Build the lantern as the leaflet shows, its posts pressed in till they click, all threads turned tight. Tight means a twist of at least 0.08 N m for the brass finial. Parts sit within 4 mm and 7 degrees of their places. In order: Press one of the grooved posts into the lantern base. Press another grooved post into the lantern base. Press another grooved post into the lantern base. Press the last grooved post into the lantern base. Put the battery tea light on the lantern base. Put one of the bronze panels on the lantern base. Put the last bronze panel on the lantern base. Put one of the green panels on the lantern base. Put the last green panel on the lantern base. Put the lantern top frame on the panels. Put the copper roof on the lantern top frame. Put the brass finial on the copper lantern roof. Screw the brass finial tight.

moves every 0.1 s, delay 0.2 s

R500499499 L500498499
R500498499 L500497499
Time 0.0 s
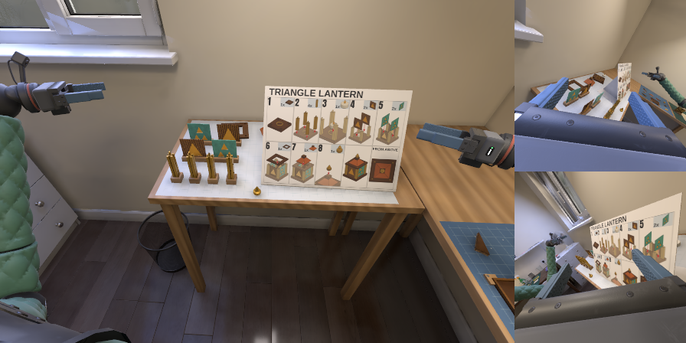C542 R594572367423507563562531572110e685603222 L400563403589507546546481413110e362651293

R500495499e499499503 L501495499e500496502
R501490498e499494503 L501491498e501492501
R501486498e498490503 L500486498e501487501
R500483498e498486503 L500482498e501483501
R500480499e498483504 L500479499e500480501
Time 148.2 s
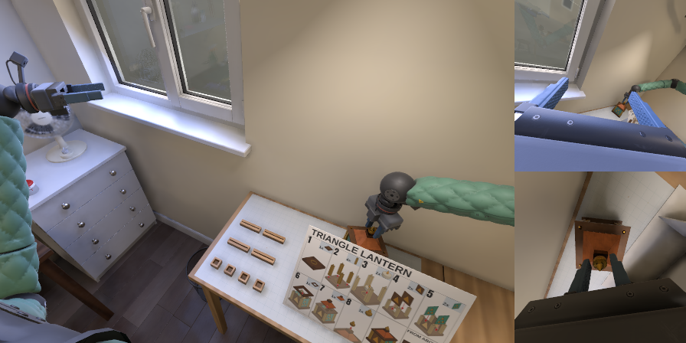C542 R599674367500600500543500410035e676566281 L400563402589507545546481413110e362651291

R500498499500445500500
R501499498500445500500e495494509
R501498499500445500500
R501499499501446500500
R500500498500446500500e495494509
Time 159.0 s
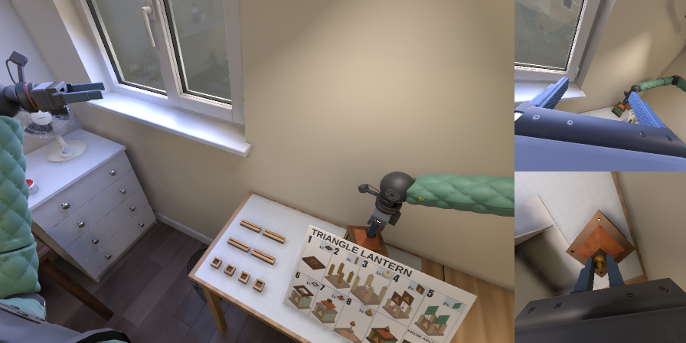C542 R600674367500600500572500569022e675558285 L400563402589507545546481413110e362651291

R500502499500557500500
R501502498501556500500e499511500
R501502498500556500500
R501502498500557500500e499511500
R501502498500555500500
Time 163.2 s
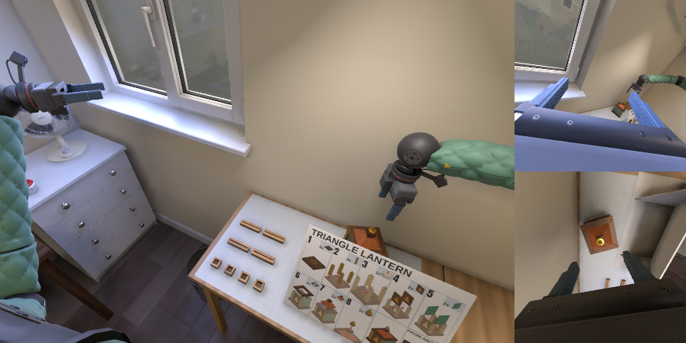C542 R599642367500600500486500401080e680554275 L400563402589507545546481413110e362651291

hold
hold
hold
hold
hold
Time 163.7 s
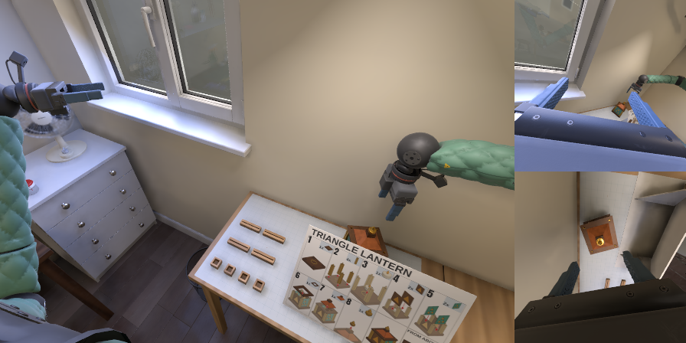C542 R599642367500600500486500401080e680554275 L400563402589507545546481413110e362651291

hold
hold
hold
hold
hold
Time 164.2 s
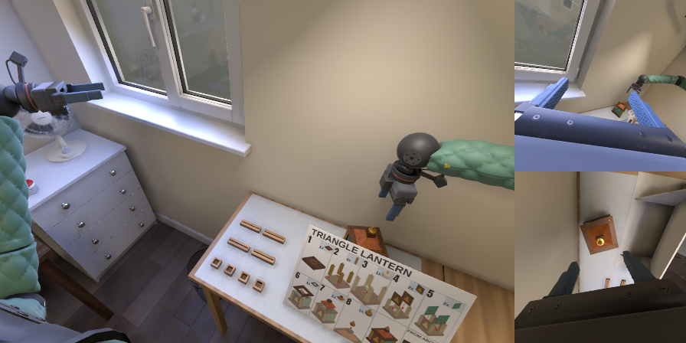C542 R599642367500600500486500401080e680554275 L400563402589507545546481413110e362651291

done
